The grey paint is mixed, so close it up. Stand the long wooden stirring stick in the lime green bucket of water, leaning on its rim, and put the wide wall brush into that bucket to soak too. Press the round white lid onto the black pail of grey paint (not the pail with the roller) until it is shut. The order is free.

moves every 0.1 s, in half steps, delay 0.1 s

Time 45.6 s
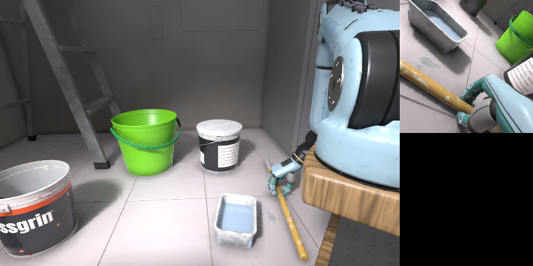C520 R570628425498600500401498511017t515531624i524563625m507563625r490540561l479540555e590484408

Rt501513496i499492498m499493498l500500498
R498480499t501510497i499494498m499495498r500501497l500501498
R495450502t501509498i499495499
R484416506500502500500m500496498l500501499
R469386509498504499500r499501499l500501499
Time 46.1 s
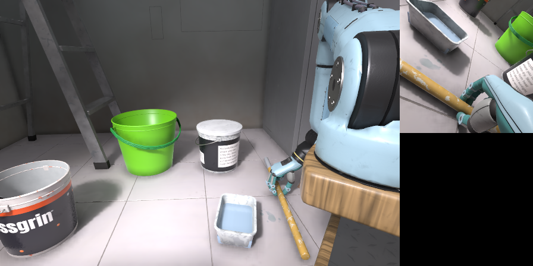C520 R569625425498600500401498511018t515529624i524563625m506563625r491541558l479541552e590481408

R454372511496506498500e442386467
R445366513496506498500m500496499r499501499e432384462
R439366515496508500500t501509498r500501499e428388456
R438368514496508500500t500508498
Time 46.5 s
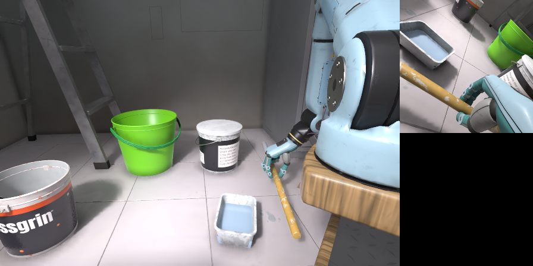C520 R563606427499600499401499513018t515529624i524563626m506563625r490542557l478542551e582463403

R435368515496510500500i499496499r500502499
R431370518494508499500t500507498m500497499r500501500
R429372519493508501500t501506499i500497499
R425376521492508503500r500500501l500500501
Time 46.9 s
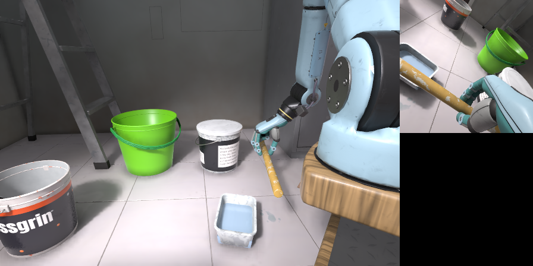C520 R552584429499600496402500519019t515529624i523563626m506563625r490543556l478542551e570446393

R421380521492510503500
R415384523491510505500r500499501
R411388523491510505500t500505498m499498499r500499501l501499501
R408390524490510506500i499498499r500499501e446460451
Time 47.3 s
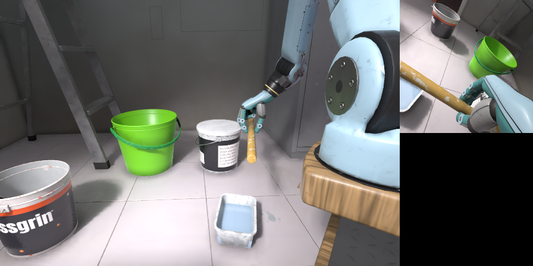C520 R539564433498600492403500524019t515529625i524563626m507563625r490543557l478542552e560433383

R403396526489512508500t500504499r500500502l501499501
R397402528487512509500t501507498i499497499m500497498
R392410530486512511500t502512497i499494499m500495498r499500500
R387416531485512513500t502518495i499492498m500492497r500500499l500501499
